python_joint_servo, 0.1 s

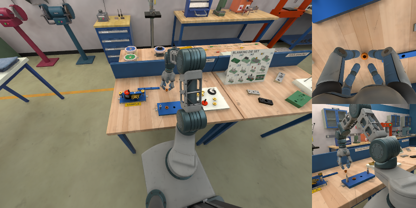R joints 29 -25 28 95 1 57 -26, 617 -113 57, -1 -1 -100, 94 35 -1, 40, tips 0 -30 158, 30 0 158, 0 29 158, -30 0 158. Torso joints 580. Base. Camera 12 145 684, 58 -15 -80, -25 -97 0
arm.servo_j([0.506, -0.432, 0.497, 1.652, 0.012, 1.003, -0.445])
arm.gripper.move(0.040)
arm.move_thumb(0.000, -0.030, 0.158)
arm.move_index(0.030, 0.000, 0.158)
arm.move_middle(0.000, 0.029, 0.158)
arm.move_ring(-0.030, 0.000, 0.158)
torso.move(0.580)
base.move(0.000, 0.000, 0.000)

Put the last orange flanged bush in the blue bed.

arm.servo_j([0.503, -0.428, 0.507, 1.638, 0.015, 1.001, -0.449])
